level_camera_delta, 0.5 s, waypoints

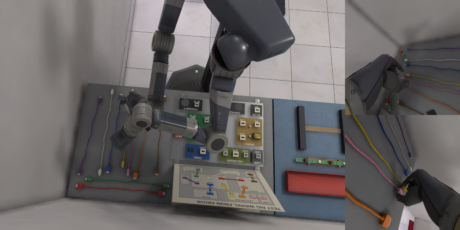R -176 1190 375, 6 86 50, -99 0 11, 8, tips 15 29 124, 16 62 126, 6 44 74, -10 40 66, -22 39 60. L -200 1007 143, 1 100 -1, 84 0 54, 17, tips 15 -24 124, 15 -69 125, 6 -44 74, -10 -40 66, -22 -39 60. Base. Camera 1206, 1 97 24, 100 -1 0

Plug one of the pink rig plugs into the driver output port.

R500504500500499500492t500507499i501488498m500500500r500500500l500500500 L500500500500500500499t500500500i500500499m500500499r500500500l500500500 B500500500
